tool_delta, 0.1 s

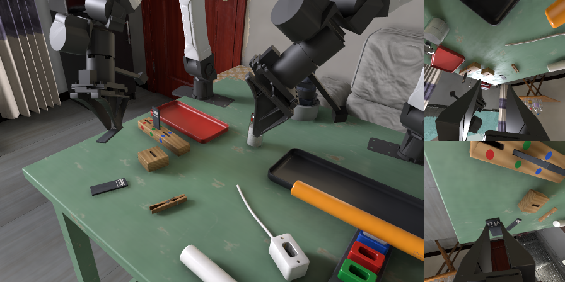R -209 368 617, 1 88 -47, 94 -17 -31, 24. L 102 290 507, -64 76 10, -18 -3 -98, 53. Camera 429, 2 55 84, 100 -4 0

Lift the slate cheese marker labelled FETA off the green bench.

R487505466495497528490 L476483535511502512500
